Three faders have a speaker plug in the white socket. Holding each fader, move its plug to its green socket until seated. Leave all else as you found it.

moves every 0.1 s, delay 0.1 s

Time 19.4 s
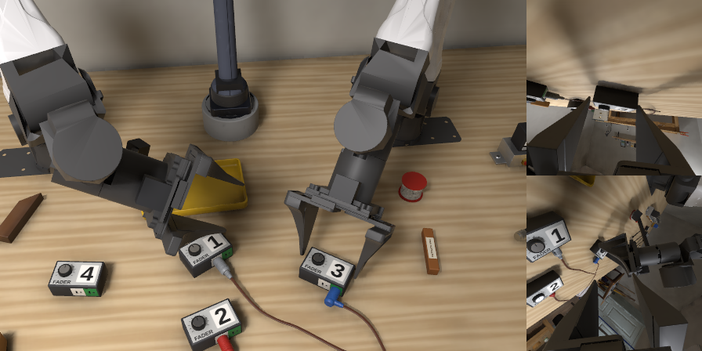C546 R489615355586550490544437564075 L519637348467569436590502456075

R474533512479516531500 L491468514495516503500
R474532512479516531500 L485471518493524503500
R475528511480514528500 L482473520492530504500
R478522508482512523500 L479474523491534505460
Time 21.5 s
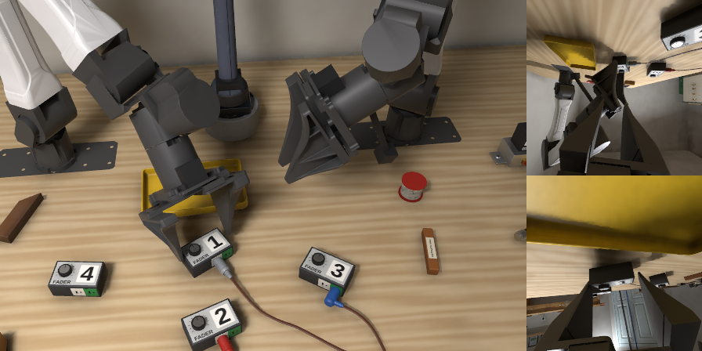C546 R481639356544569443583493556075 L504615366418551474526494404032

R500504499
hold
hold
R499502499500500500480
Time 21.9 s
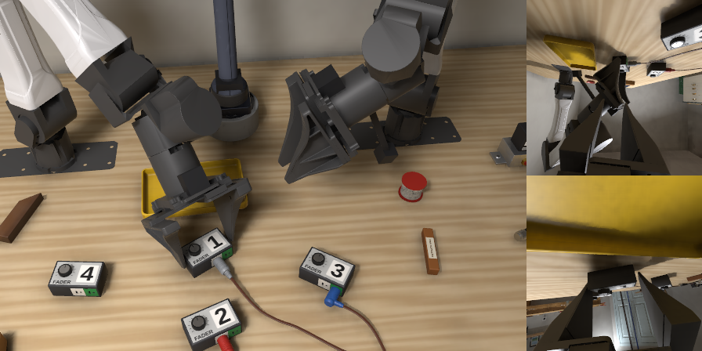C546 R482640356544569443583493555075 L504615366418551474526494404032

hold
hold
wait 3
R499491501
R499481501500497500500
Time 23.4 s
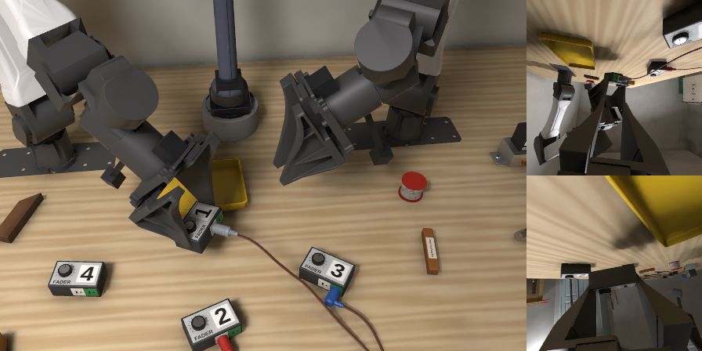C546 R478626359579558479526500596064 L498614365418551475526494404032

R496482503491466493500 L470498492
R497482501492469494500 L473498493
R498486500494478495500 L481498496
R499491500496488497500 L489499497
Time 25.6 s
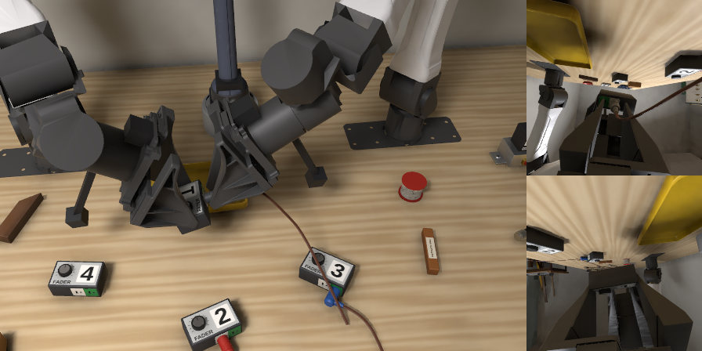C546 R476621360586551509484509598064 L479620362417549474526494404013

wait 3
R492506497501503504500 L507508502502498497500
R483516496503506510500 L513514503504497494500
R474525496504509515500 L518519506506496492500
R467531496506512519500 L523522507508495490500
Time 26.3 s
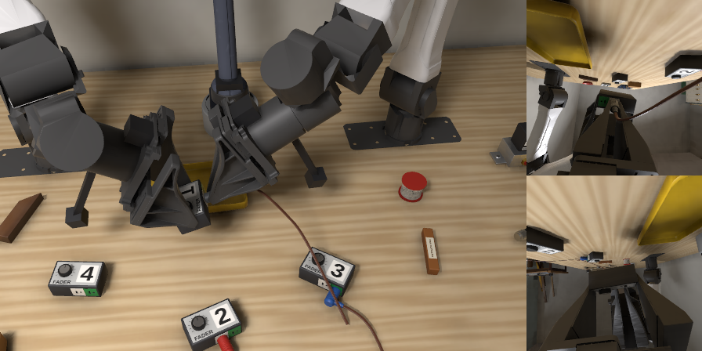C546 R475623360584554509485508598064 L480621362418550474527495404013

R463533496506514521500 L528523508508494489500
R472525500505509516500 L524518507506495491500
R485514502503504509500 L517510506
R496504500501502502500 L510501503501499499500
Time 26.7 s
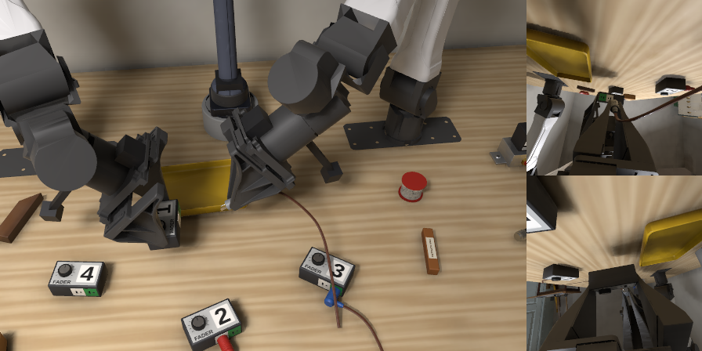C546 R464632360572570503496500600064 L488628364425561474532499405013

R509492499498498495500 L502493503498501502500
R520482498496494489500 L495487505496503505500
R528473499495491484500 L490484506495504507500
R531468500494490482500 L485484507495505508500
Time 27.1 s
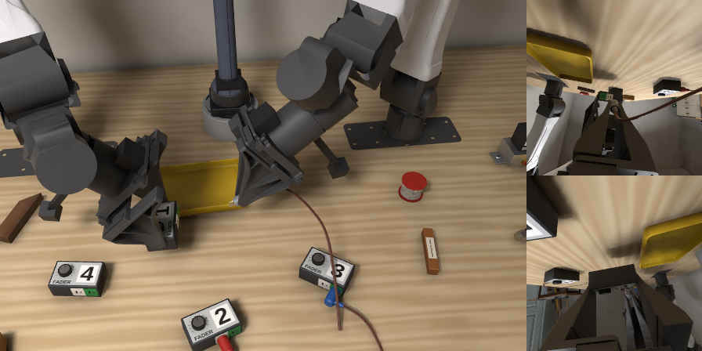C546 R470628359578562505491503600064 L487624366421556473530497405013

R526472500495491485500 L484487506496504506500
R518479501496494490500 L487491504497503504500
R510487500 L493495503
R505492500498498497500 L496497501
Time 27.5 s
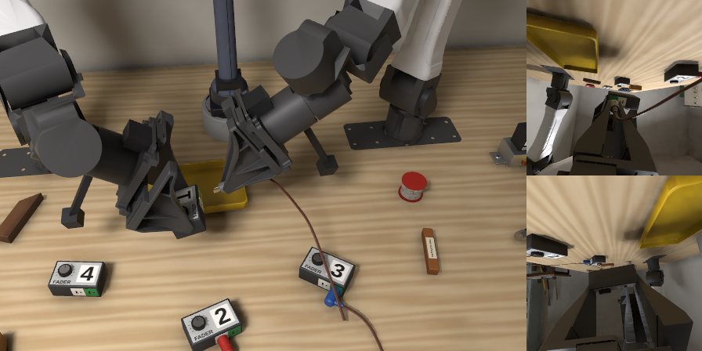C546 R476621360585552509484508598064 L483620367417550475526495404013

L498498500499500501500
hold
hold
hold
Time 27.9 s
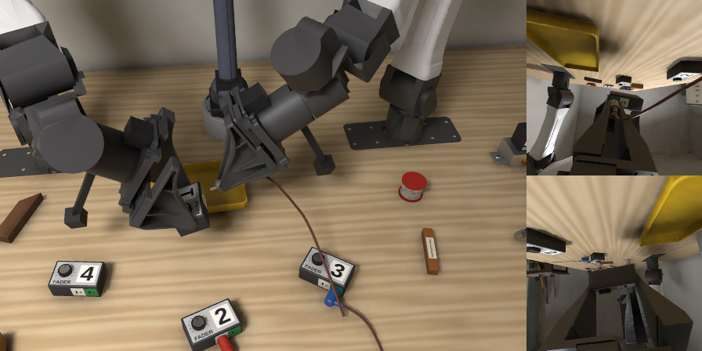C546 R476621360585552509484509598064 L482620367417550474526494404013

hold
L498499498
L497499496
L495499496
L494498496500500501500
L494498496
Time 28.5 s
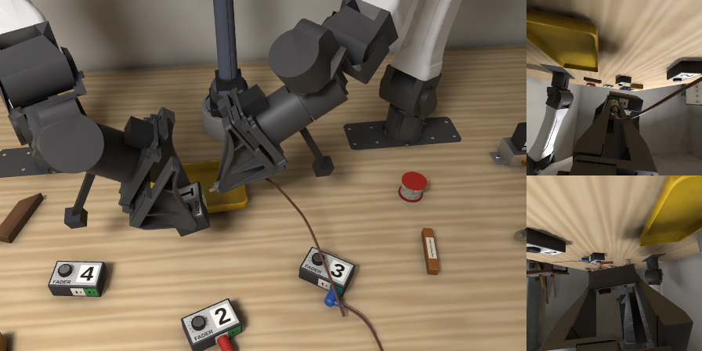C546 R476621360585552509484509598064 L481621366417550474527495404013

L494498497
L495498497500500500500
R504493500 L494497498500501500500
R507489501498497495500 L493495498499501502500
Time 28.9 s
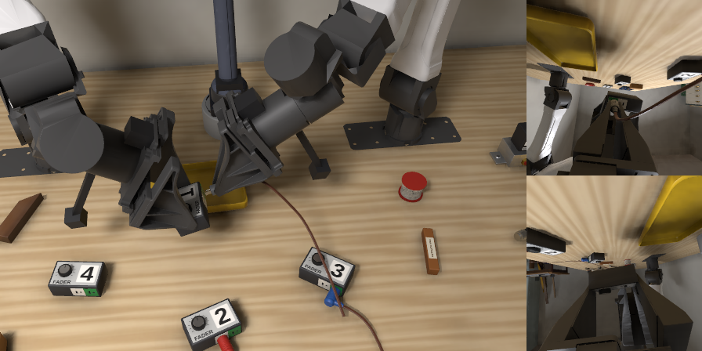C546 R476621360585552509484509598064 L480621365417551475526495404013

R512483502498495492500 L490492498498502504500
R517476504497493489500 L487488498496503505500
R520471506496491486500 L484484498495504507500
R521470506496490486500
L484484498
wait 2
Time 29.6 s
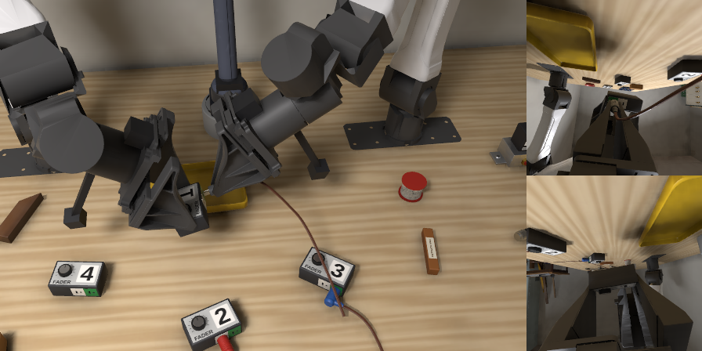C546 R476621360585552509484510598064 L480620365417550475526495404013

R520470503495492486500 L482482502495505508500
R520470499493493487500 L480479504496506510500
R520471498 L479478505496507510500
R520472497493493487500 L479478506496507510500
R519474496 L479478507496508510500
R518474495492494488500 L479477508
R518474495
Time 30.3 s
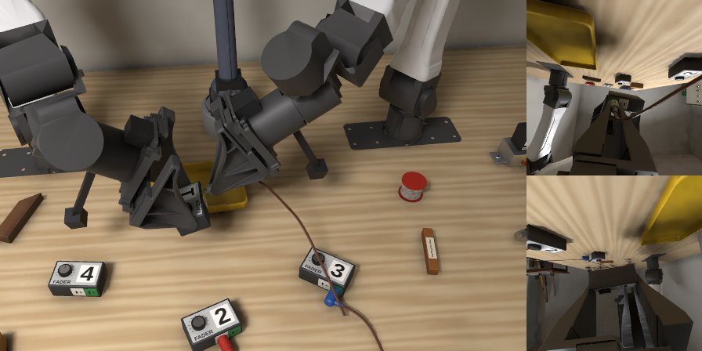C546 R477620359585551509484511598064 L479620365417549475526495404013

hold
R519474497493494488500 L481480506
R519474499494493488500 L482482504496507509500
R518474500 L483483503497506508500
R518474501495493488500 L484484502497505508500
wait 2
R523466505495489484500 L480481499494506510500
R529456510494485479500 L475477497491507512500
R537441517493480473500 L467467496488509516500
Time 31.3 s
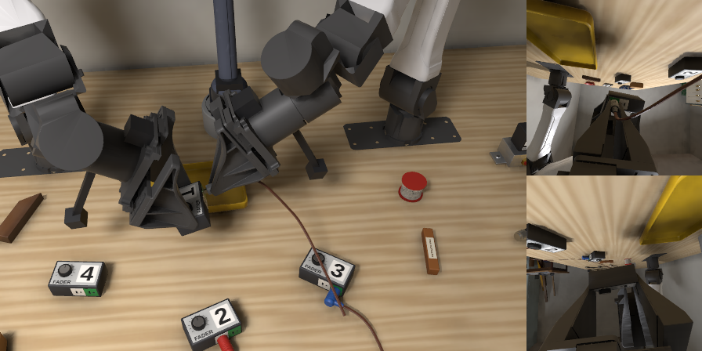C546 R477620359586551509483511598064 L479620365416548474526494404013

R544427524491474467500 L459457496486511520500
R545422529490471465500 L456453497486511521500
R547417532490469463500 L453449497485512522500
R546416532489468463500 L453449497484512522500
R546416533
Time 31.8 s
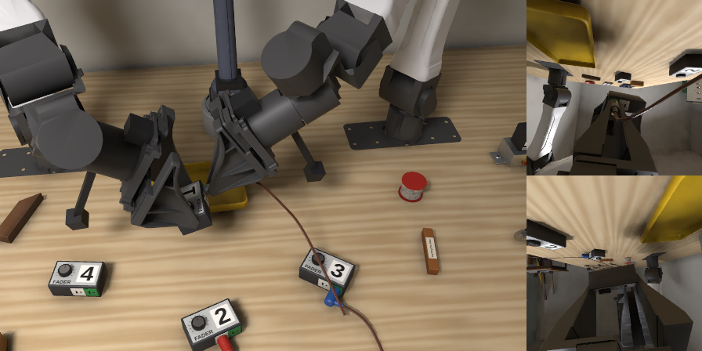C546 R478619359587549509483512598064 L478619365416547474526494404013

R546415533490468463500
R547415534 L454447498
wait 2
R537438524494477472500 L466462498489509516500
R526462515497486482500 L477477498493506510500
R513481509499493491500 L487489499497503505500
R502497504501499498500 L496500500500501501500
R497504502502502502500 L501504501502500499500
R494508501503504503500 L504507501502499498500
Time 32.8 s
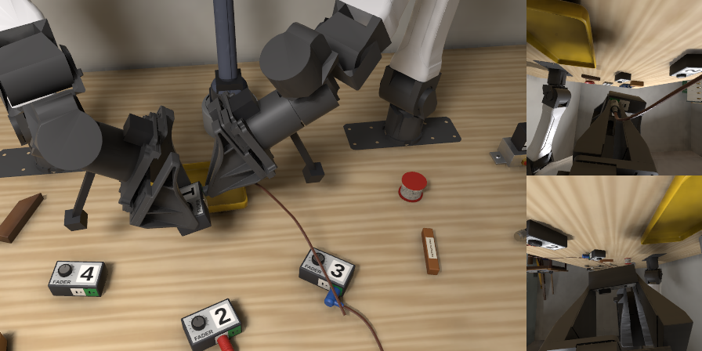C546 R477620359586551509483512598064 L478620364416548474526494404013

R493508501502503504500 L504508502
R495507501501502503500 L502507503
R499503502501500501500 L500504502502500499500
R503498503500499499500 L499501500501500500500
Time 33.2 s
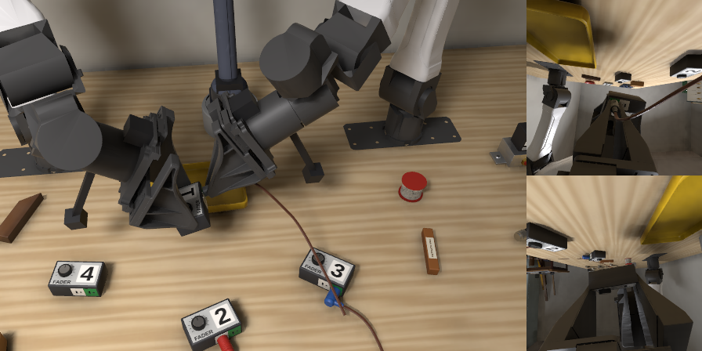C546 R476620359586551508484511598064 L478620364416548474526494404013

R503497501500499498500 L498500501500501500500
R502497501
hold
hold
L498501500500500500519
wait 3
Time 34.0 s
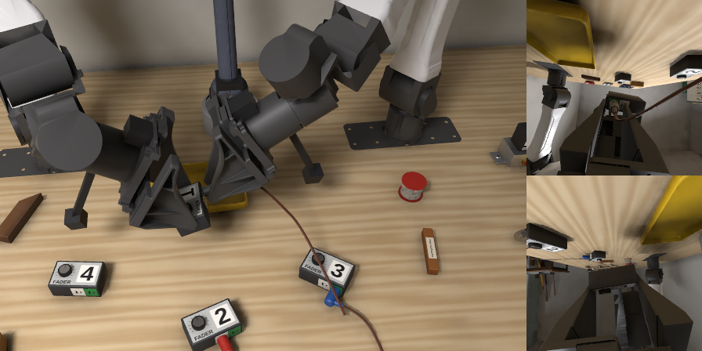C546 R477620359586551508484511598064 L478620364416548474526494404032

L504496502
L514488505
L527483510
L541483512
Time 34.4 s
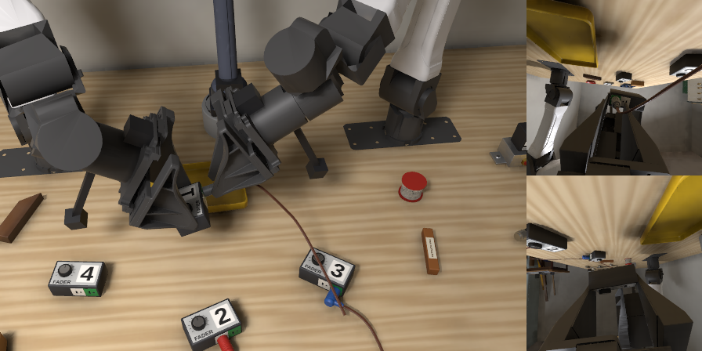C546 R477620359586551508484511598064 L485616366416547474526494404032

R504499501501504499500 L548489514
R505502500503514501500 L549495514
R506506498505524502500 L540500512501501500500
R507508496506530502500 L525502508
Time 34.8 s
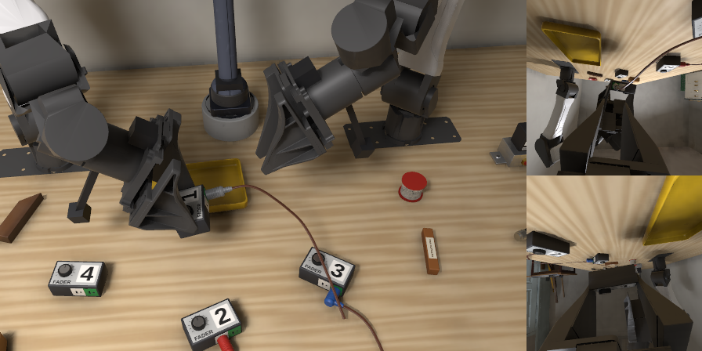C546 R477622359584554497500506600064 L500613370416547474526493404032

R508509495507534503500 L513502505
R508508495507534503500
R508507495506534502500
R507508494506534502500
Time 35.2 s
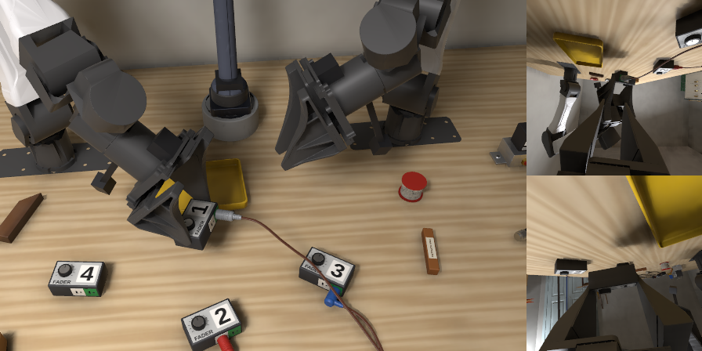C546 R480628358569562463549497587064 L503613371416547474526494404032

R507510495506534503500
R507511495506533503500
R507511495504527501500
R506515496503519500500
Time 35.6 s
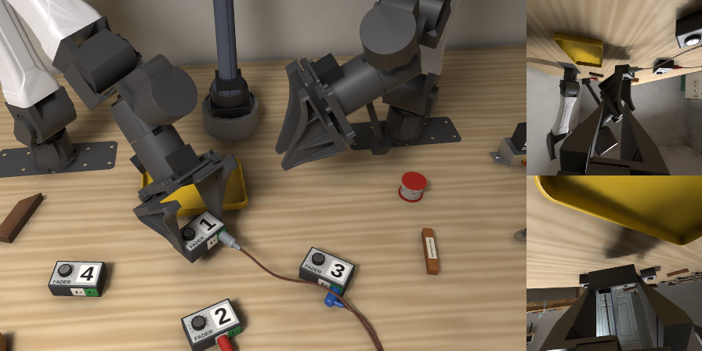C546 R480634357549569446577494563064 L503613371416547474526494404032

R505518497501511500500
R505517498
R504512498
R502507499
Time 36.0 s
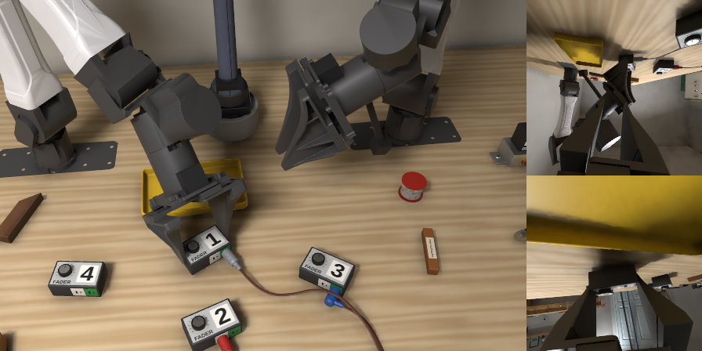C546 R482640356544569443583494555064 L503613371416547474526494404032

R501504500500500499511
hold
hold
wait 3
R498492502 L504501483500501499500
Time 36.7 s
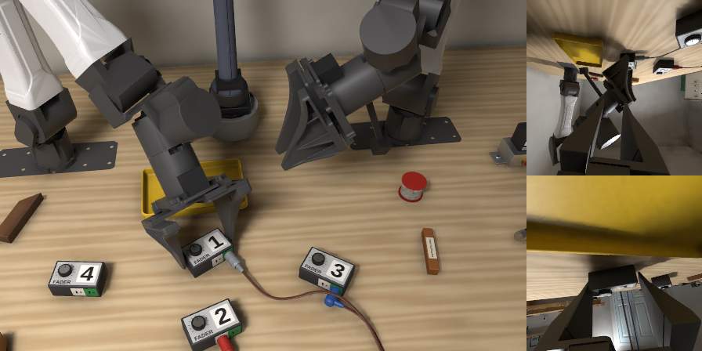C546 R482640356544569443583493555075 L503613371416547474526494404032

R497482502500501501500 L506500464
R497475496500502500500 L508500445501502498500
R500475486501504500500 L508500441501503498500
R504482470501506500500 L508499443
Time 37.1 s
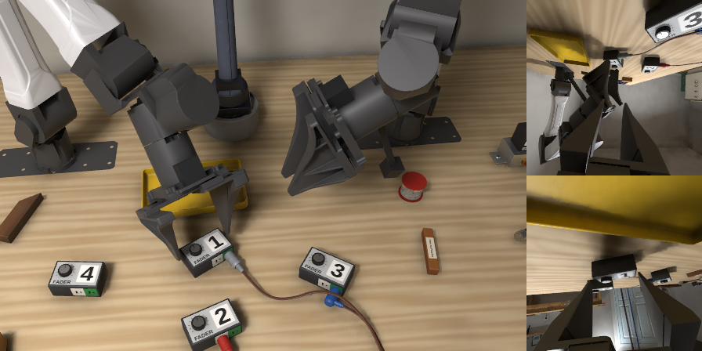C546 R481633355542570442584494554075 L505613354416549477523494403032

R505489456501509500500 L507500452501502499500
R504497452502510501500 L505500468
R503501459503509501500 L503501483501501499500
R502502472502506501500 L501501494
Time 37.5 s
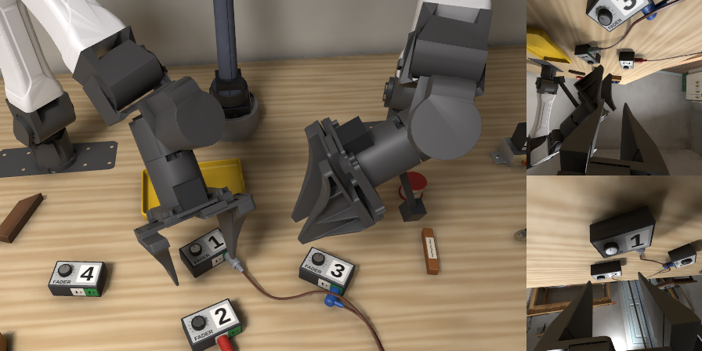C546 R483631338535571439590493544075 L507613340416550478522494403032

R501502485 L500500497
R500501495501502501500
hold
hold
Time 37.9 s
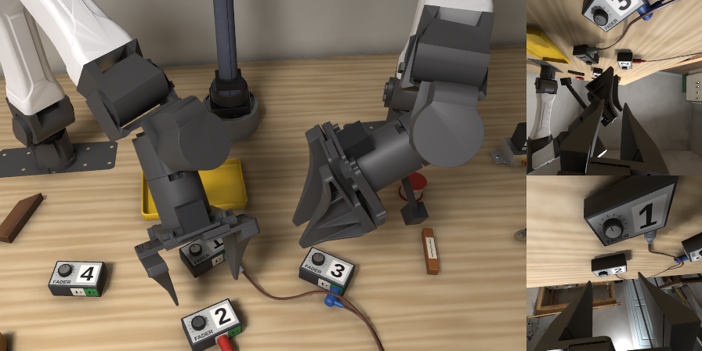C546 R483631335533572439591493541075 L507613340416550479521494403032

R499507493
R500513488
R503517485500501501500
R504516485
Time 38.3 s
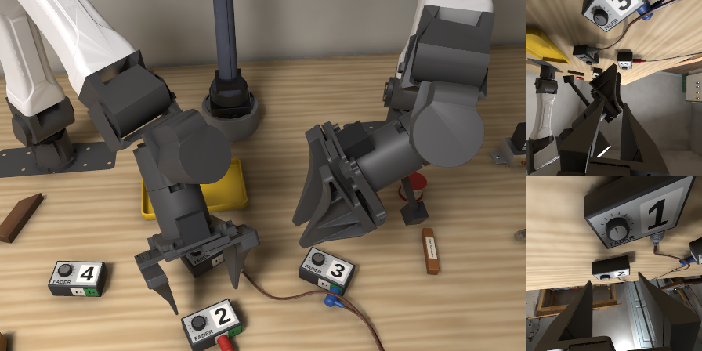C546 R483635332532572439591494540075 L507613340416550479521494402032

R505514487
R504511489
R504508493
R503504495
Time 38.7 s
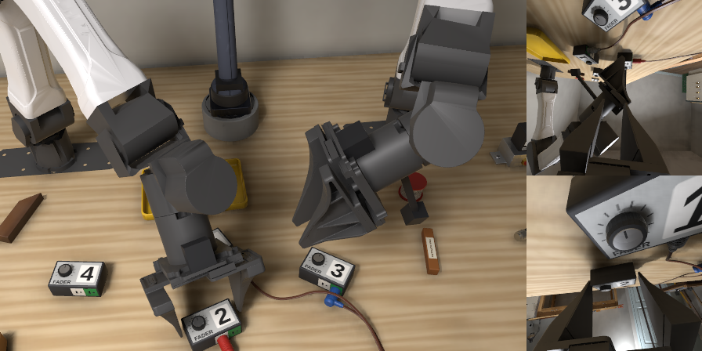C546 R484640328531572439592494540075 L507613340416550479521494403032

hold
hold
hold
R501500498500500500480
hold
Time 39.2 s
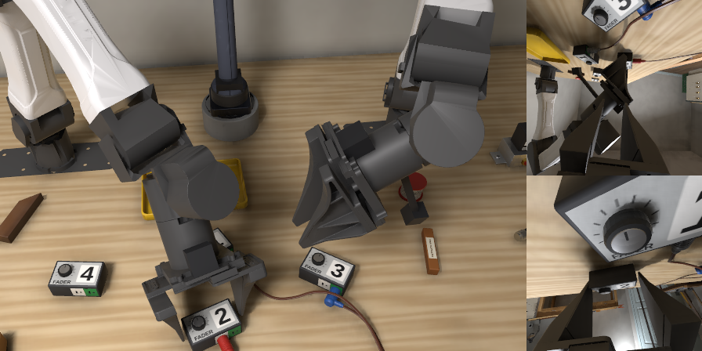C546 R485640328531572439592494540074 L507613340416550479521494403032

hold
hold
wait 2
R501489499500499500500
R501479500499496499500
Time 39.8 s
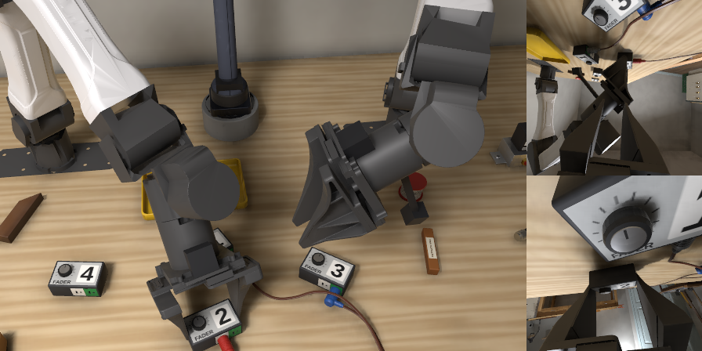C546 R485639328531573439591494540064 L507613340416550479521494403032

R500473500497487498500
R501472501494477496500
R499475503493469495500
R498480505492464495500 L499500499
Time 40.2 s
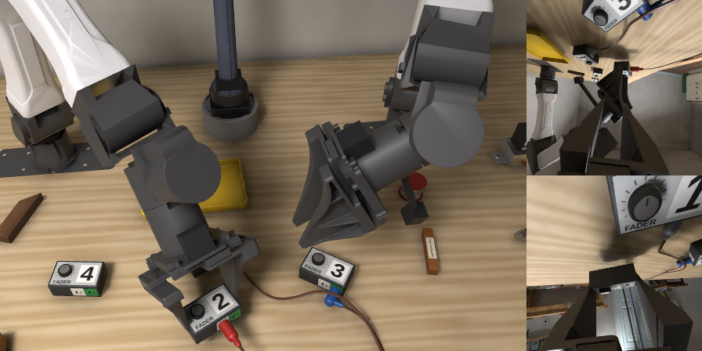C546 R484631329548569446578494563064 L507613340416550479521494403032

R497482505491462495500 L491500497
R497482505491461494500 L483500495
R497481506491461494500 L473499495
R496482507491461494500 L468498495
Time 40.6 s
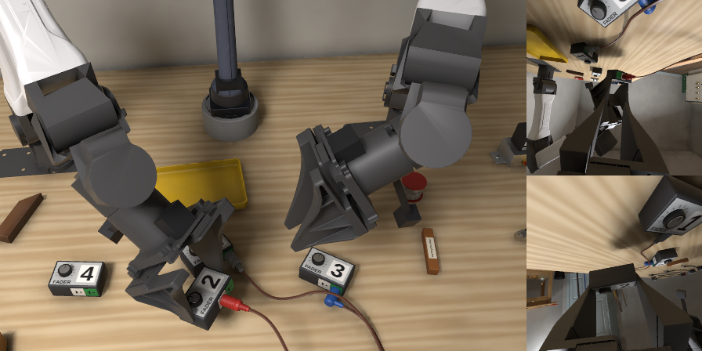C546 R482626332575561476531499595064 L500613339416550479521495402032

R496480506490462494500 L468498495
R497481504491466494500 L472498495
R498486502494477496500 L481498496
R499492501497486497500 L488498497
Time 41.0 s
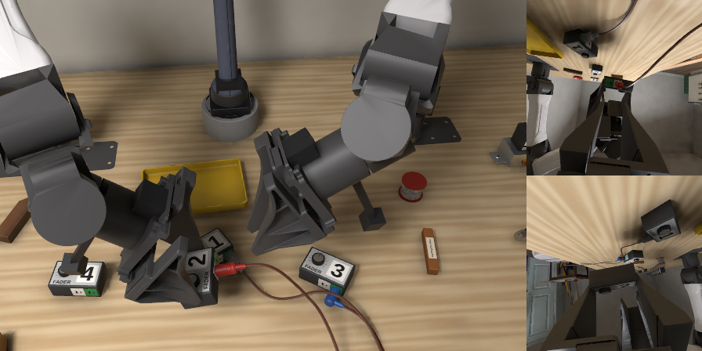C546 R481621334583556502493507599064 L491613337416550479521494402032

hold
hold
R501496499499499499500 L498500498499499501500
hold
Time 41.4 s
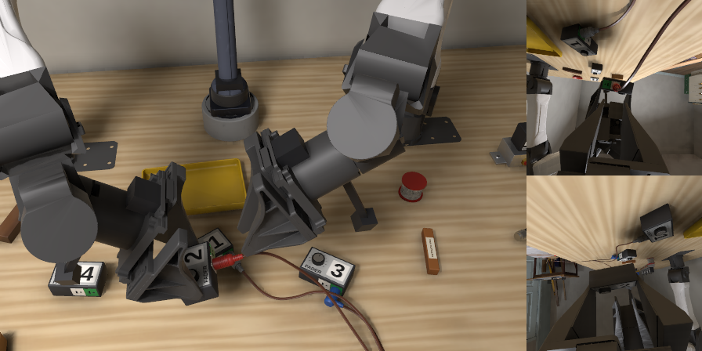C546 R480621334583556504490507599064 L490613337416550478522494403032

hold
L500501501
R502496498 L499502501
L496508501501500500500
L493515500
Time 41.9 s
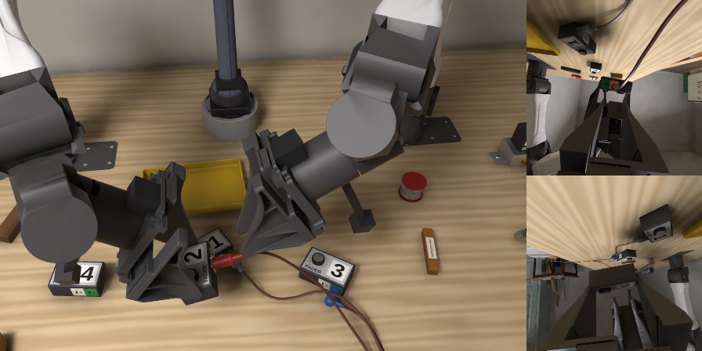C546 R480621335583556505490507599064 L490613337416549478522494403032

L489520499502500499500
L487520499
L487517499
L489513498
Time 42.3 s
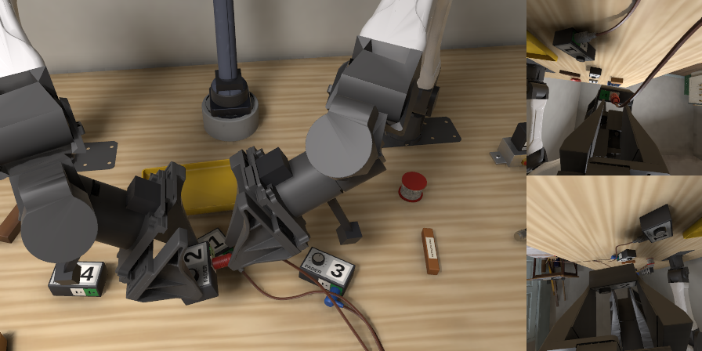C546 R480621334583556505490507599064 L485620336416550479522495402032

L492508499
L496506500
L498504500
hold
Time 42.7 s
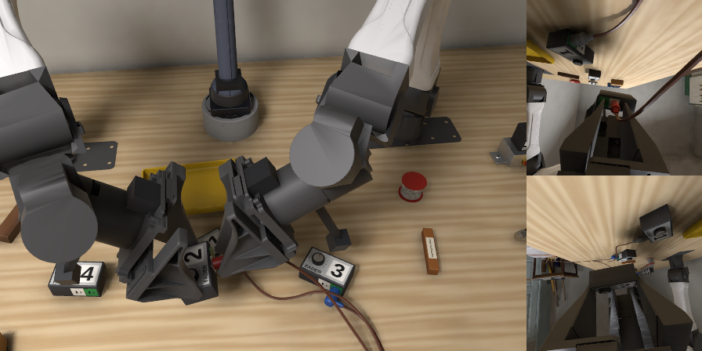C546 R480621334583556505490507599064 L483621336416550479521495402032

hold
L500502500501500500468
hold
L498502502
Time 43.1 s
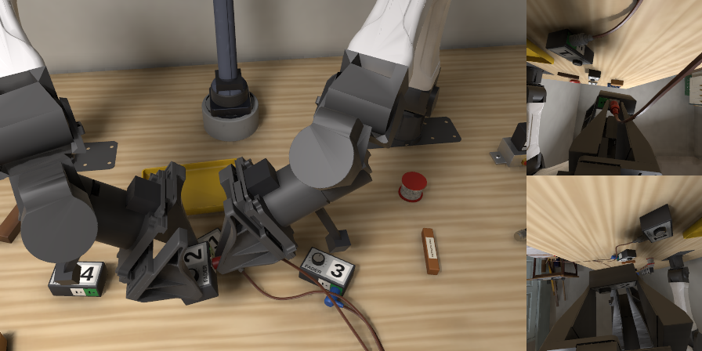C546 R480621335583556505490507599064 L484621336416550479522495402013

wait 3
R490506496500503504500 L507505499502497498500
R479517495502507510500 L514508498503495496500
R468525494504510515500 L519511499505493494500
R459532494505513519500 L526513499506491493500
R453536494506514522500 L531514498506490492500
R459531498506512518500 L529511498505492493500
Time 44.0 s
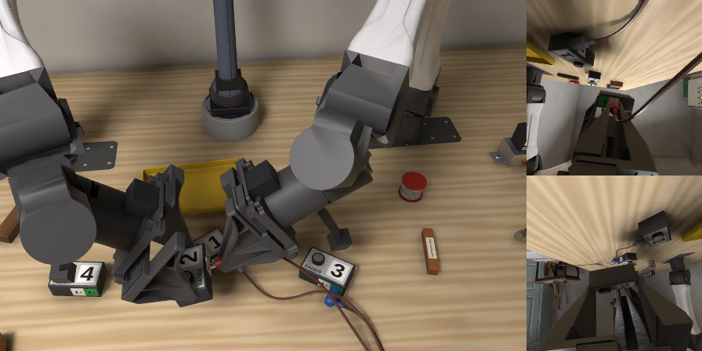C546 R473626333576565499497504600064 L488624335419554476527498404013

R479517502503506510500 L518504501503496496500
R494506502501501504500 L510499503
R510492500499497496500 L502494506498501501500
R523482499497494489500 L494491509496504504500
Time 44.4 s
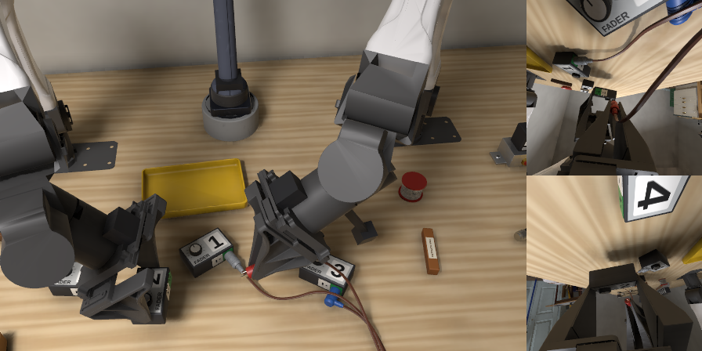C546 R466632333568574497504500600064 L494625336423559475531500405013

R534474500495490484500 L488491512496506505500
R536470501494489483500 L483491513496507506500
R530472501495491485500 L482493511496507505500
R520478501496494490500 L486494507
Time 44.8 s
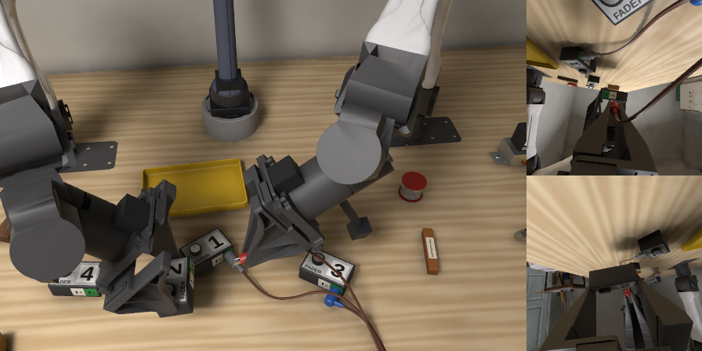C546 R477625334580560503493505600064 L489622340418552477525497403013

R511486500497496494500 L491495504498502502500
hold
R504492499 L499498500499501501500
hold
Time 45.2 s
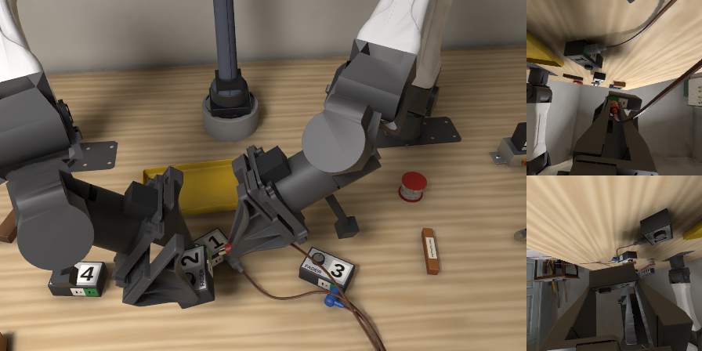C546 R480622334583556505490506599064 L487621341416551478522496403013

L498498502
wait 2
L498498498
L496498496
L495499495
L494500496500501500500
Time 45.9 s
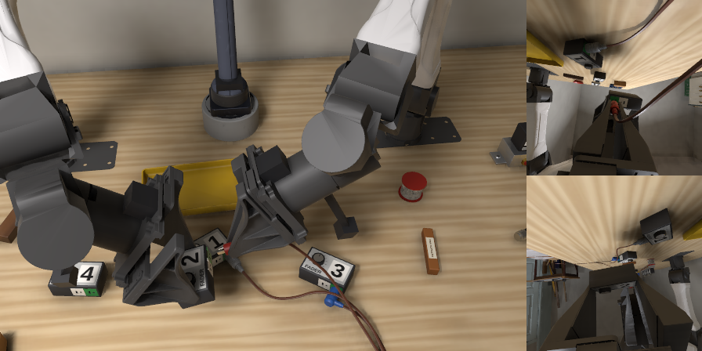C546 R480622334583556505490506599064 L486621340416550479522495402013

L494501497
L495500497500501500500
L496500498
R504492499 L495500499500501500500
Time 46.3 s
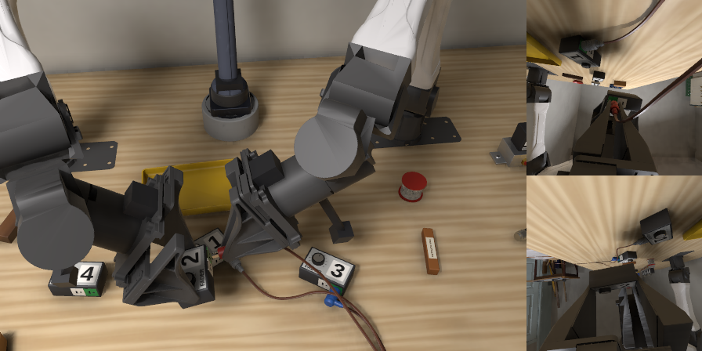C546 R480622334583556505490506599064 L484621339416550480521496402013

R509487500497497495500 L493498500499502501500
R514482502497495492500 L490496501498503502500
R520476505496493489500 L486494503497505504500
R525471507496491486500 L482492504497506505500
R526470508495490486500 L482491505
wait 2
R526466504493491485500 L484496509499507504500
